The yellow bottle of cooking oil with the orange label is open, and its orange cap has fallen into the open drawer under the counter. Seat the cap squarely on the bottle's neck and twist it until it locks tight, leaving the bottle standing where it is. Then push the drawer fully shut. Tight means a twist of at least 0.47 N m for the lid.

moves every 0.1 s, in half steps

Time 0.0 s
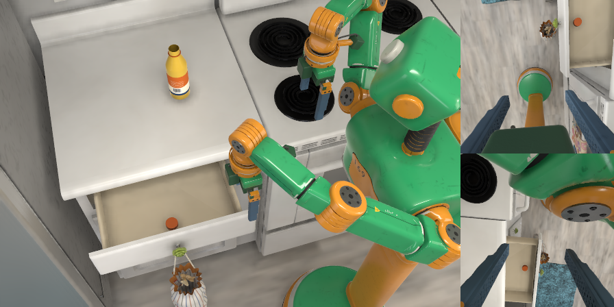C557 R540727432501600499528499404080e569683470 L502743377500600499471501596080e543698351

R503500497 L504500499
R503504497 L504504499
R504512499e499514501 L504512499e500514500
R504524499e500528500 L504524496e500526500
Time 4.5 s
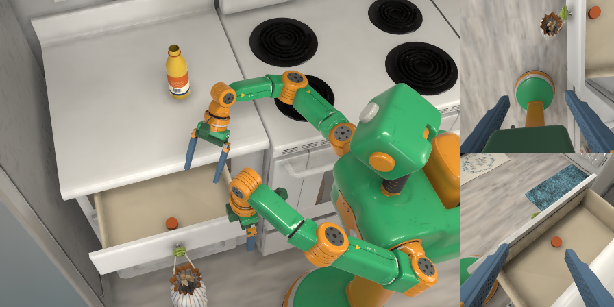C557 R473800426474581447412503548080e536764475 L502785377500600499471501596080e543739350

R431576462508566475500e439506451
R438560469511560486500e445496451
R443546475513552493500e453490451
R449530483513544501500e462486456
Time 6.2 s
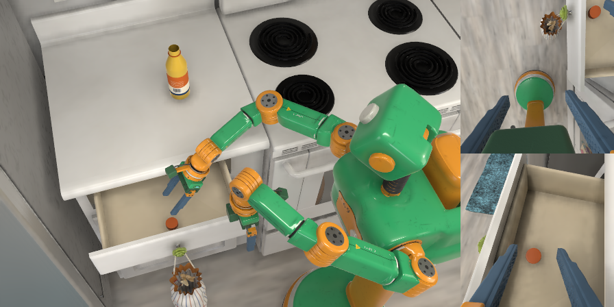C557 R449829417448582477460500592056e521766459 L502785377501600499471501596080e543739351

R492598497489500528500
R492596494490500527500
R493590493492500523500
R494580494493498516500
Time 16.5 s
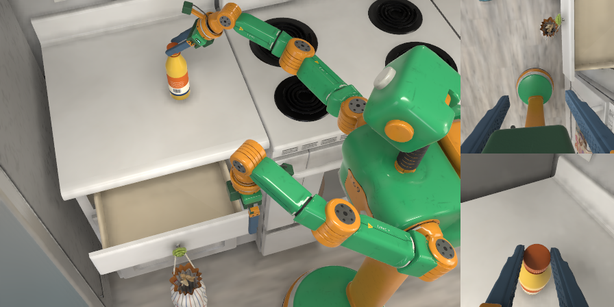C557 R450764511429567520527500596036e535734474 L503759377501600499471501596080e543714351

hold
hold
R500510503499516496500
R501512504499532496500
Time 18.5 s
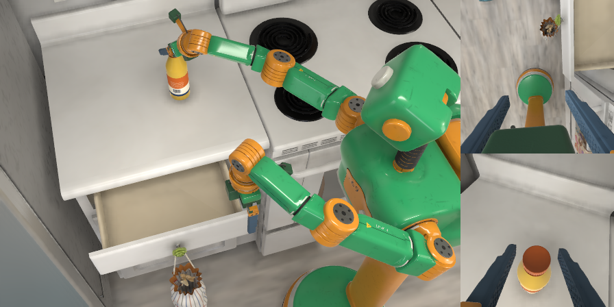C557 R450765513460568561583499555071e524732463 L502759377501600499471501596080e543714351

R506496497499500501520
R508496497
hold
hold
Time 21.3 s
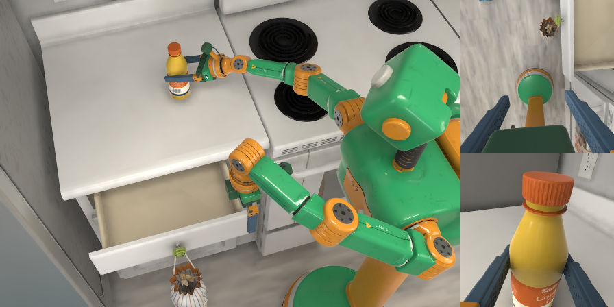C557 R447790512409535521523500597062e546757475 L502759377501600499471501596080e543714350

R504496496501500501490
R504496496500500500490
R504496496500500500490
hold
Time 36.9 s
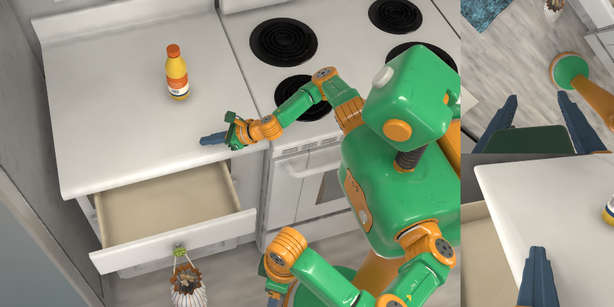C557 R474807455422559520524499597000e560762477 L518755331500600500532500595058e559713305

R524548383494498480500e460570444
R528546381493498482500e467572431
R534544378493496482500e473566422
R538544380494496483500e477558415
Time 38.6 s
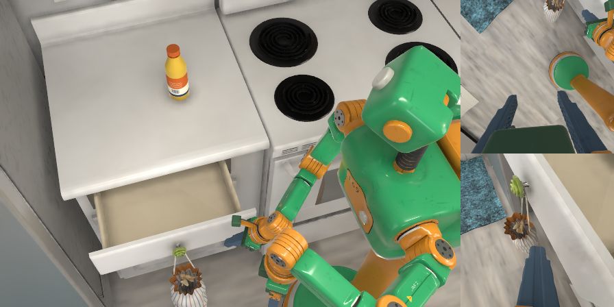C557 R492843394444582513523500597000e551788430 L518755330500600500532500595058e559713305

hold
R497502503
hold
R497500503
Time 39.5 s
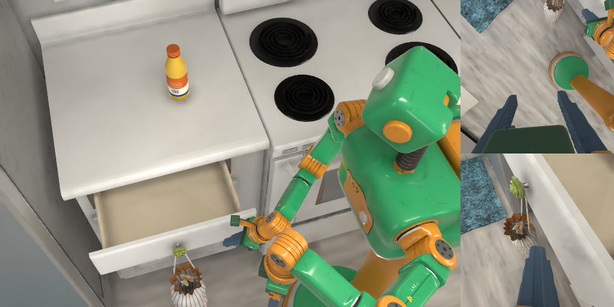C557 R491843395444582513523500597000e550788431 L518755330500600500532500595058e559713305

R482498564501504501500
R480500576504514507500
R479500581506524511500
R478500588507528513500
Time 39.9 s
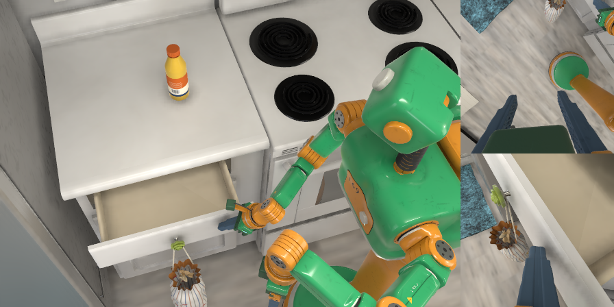C557 R486843409442579520532500595000e551787439 L518755330500600501531499595058e559713305

R478498588507530513500
R478498588507530513500
R479498586509530514500
R479500586510530513500
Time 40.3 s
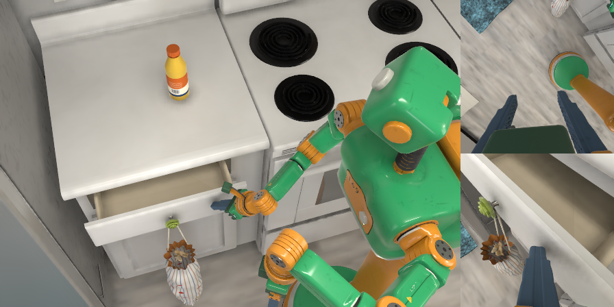C557 R481843427441572535551499586000e550787442 L518755330500600500532500595058e559713305

R479500586507532513500
R478498585507530513500
R482498578507524510500
R486498559504514507500
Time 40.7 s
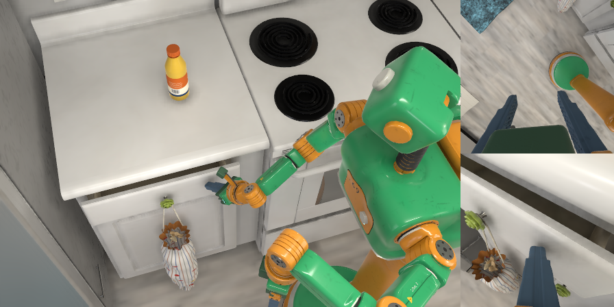C557 R476843442444566550566499575000e547785442 L518755330500600500532500595058e559713305

R490500544
R493500533
R496498524
hold
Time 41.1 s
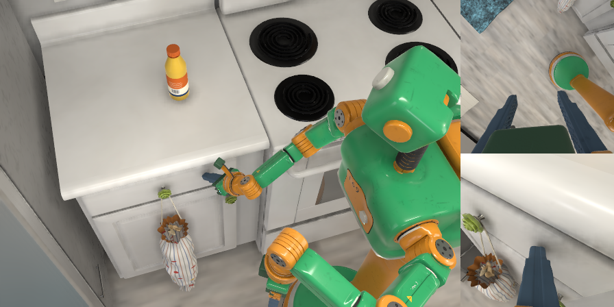C557 R474843451444564552568500573000e547784445 L518755330500600500532500595058e559713305

L501500501
hold
hold
R507496484
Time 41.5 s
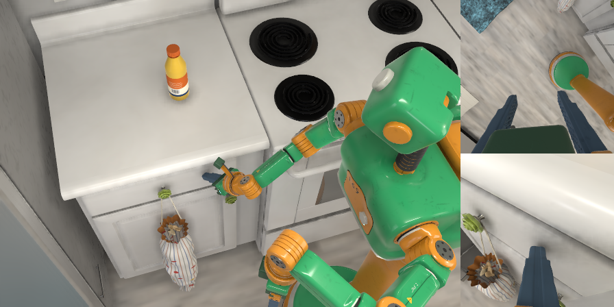C557 R474843451444565552569500573000e547784445 L518755330500600500532499595058e559713305

R514492458501500501540
R522484426500500500540
R527474414500500500540e507512450
R525468421500500500520
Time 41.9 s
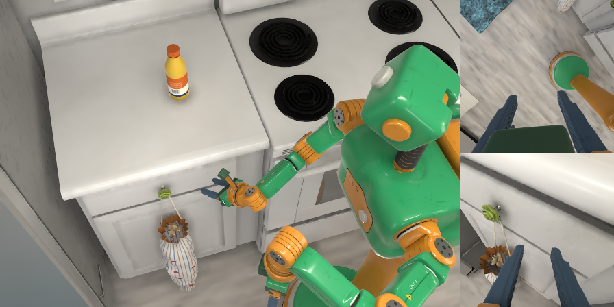C557 R478839438444564552569500573046e548786439 L518755331500600500532500595058e559713306

R518470442
R510482470 L501500501
R504494490
hold
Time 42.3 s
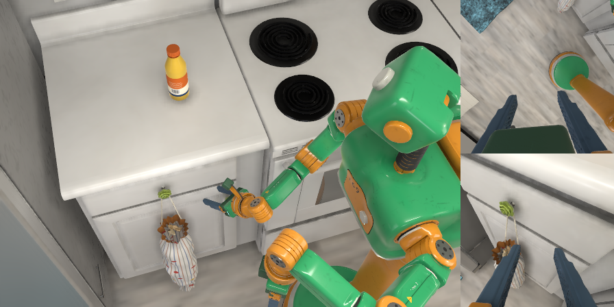C557 R480835430444564553569500573048e549787434 L518755330500600500532500595058e559713305

hold
hold
hold
hold
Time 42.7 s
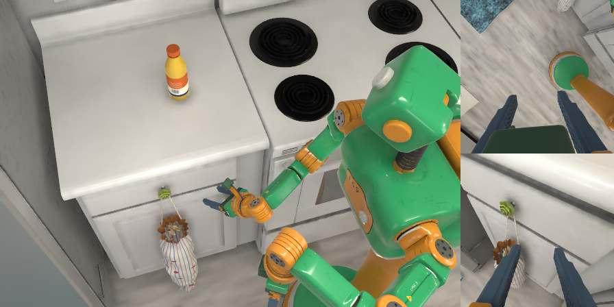C557 R480835430444564552569500573048e549787434 L518755330500600500532500595058e559713305

hold
hold
hold
hold
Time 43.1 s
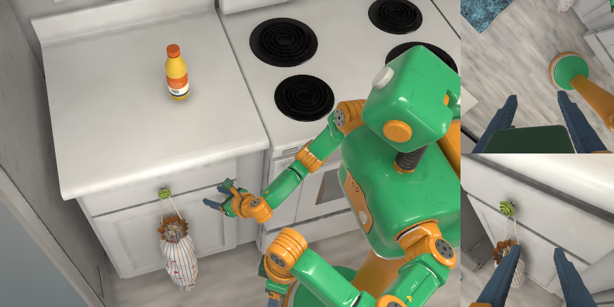C557 R480835430444564552569500573048e549787434 L518755330500600500532500595058e559713305

hold
hold
hold
hold
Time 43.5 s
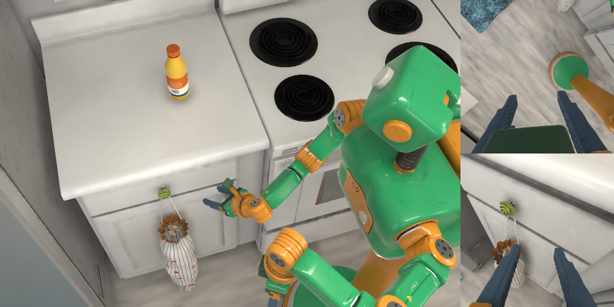C557 R480835430444564552569500573048e549787434 L518755330500600500532500595058e559713305

done
